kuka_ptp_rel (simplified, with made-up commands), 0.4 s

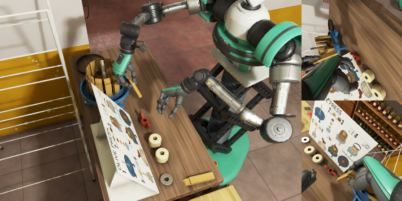R joints 76 29 -59 89 65 -91 46, 541 -60 207, -34 12 -93, 94 15 -32, 10, tips 15 34 124, 24 59 126, 6 60 125, -10 42 56, -22 42 51. L joints 44 45 -57 131 27 -77 -28, 455 96 124, 62 39 -68, -23 92 32, 38, tips 15 -20 124, 24 -74 126, 6 -74 125, -10 -40 66, -21 -39 59. Torso joints 270. Base. Camera 877 710 1018, -33 -59 -74, -88 47 2

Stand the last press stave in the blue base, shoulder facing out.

R: PTP_REL {A1 0.56, A2 8.16, A3 -3.48, A4 12.71, A5 -13.07, A6 -7.68, A7 24.53}
R: GRIP(0.0)
L: PTP_REL {A1 -3.98, A2 18.59, A3 9.01, A4 -5.73, A5 35.01, A6 14.33, A7 -20.13}
L: GRIP(38.5)
